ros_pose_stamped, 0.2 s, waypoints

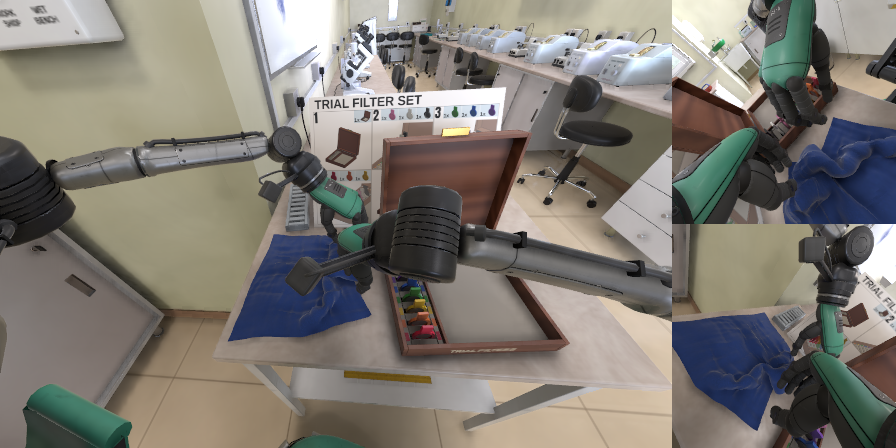R 396 76 96, 0 0 -100, 80 60 0, 24, tips 15 27 124, 21 67 125, 4 67 126, -12 67 122, -28 69 109. L 499 125 75, -1 0 -100, -3 100 0, 16, tips 15 -31 124, 21 -62 125, 4 -63 125, -12 -63 122, -28 -65 109. Base. Head 17 31. Camera 180 27 424, 70 25 -67, 28 -96 -6
right_pose: {position: {x: 0.3965, y: 0.0762, z: 0.0960}, orientation: {x: 0.449, y: 0.894, z: 0.002, w: 0.000}}
right_gripper: {position: 0.0244}
right_thumb: {thumb_x: 0.0147, thumb_y: 0.0271, thumb_z: 0.1244}
right_index: {index_x: 0.0210, index_y: 0.0665, index_z: 0.1255}
right_middle: {middle_x: 0.0039, middle_y: 0.0666, middle_z: 0.1256}
right_ring: {ring_x: -0.0124, ring_y: 0.0673, ring_z: 0.1217}
right_little: {little_x: -0.0278, little_y: 0.0692, little_z: 0.1095}
left_pose: {position: {x: 0.4993, y: 0.1252, z: 0.0747}, orientation: {x: 0.017, y: -1.000, z: 0.002, w: 0.005}}
left_gripper: {position: 0.0165}
left_thumb: {thumb_x: 0.0151, thumb_y: -0.0309, thumb_z: 0.1243}
left_index: {index_x: 0.0210, index_y: -0.0620, index_z: 0.1251}
left_middle: {middle_x: 0.0041, middle_y: -0.0626, middle_z: 0.1252}
left_ring: {ring_x: -0.0122, ring_y: -0.0631, ring_z: 0.1219}
left_little: {little_x: -0.0279, little_y: -0.0646, little_z: 0.1094}
base: {forward: 0.0000, left: 0.0000, turn_left: 0.000}
head: {pan: 0.294, tilt: 0.534}

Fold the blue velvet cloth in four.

right_pose: {position: {x: 0.3903, y: 0.0807, z: 0.0716}, orientation: {x: 0.449, y: 0.894, z: 0.004, w: 0.000}}
right_thumb: {thumb_x: 0.0149, thumb_y: 0.0265, thumb_z: 0.1243}
right_index: {index_x: 0.0209, index_y: 0.0664, index_z: 0.1258}
right_middle: {middle_x: 0.0039, middle_y: 0.0667, middle_z: 0.1257}
right_little: {little_x: -0.0277, little_y: 0.0690, little_z: 0.1094}
left_pose: {position: {x: 0.5056, y: 0.1260, z: 0.0633}, orientation: {x: -0.057, y: -0.998, z: 0.002, w: 0.006}}
left_thumb: {thumb_x: 0.0150, thumb_y: -0.0309, thumb_z: 0.1243}
left_index: {index_x: 0.0210, index_y: -0.0616, index_z: 0.1256}
left_middle: {middle_x: 0.0048, middle_y: -0.0625, middle_z: 0.1252}
left_ring: {ring_x: -0.0122, ring_y: -0.0630, ring_z: 0.1219}
head: {pan: 0.292, tilt: 0.535}
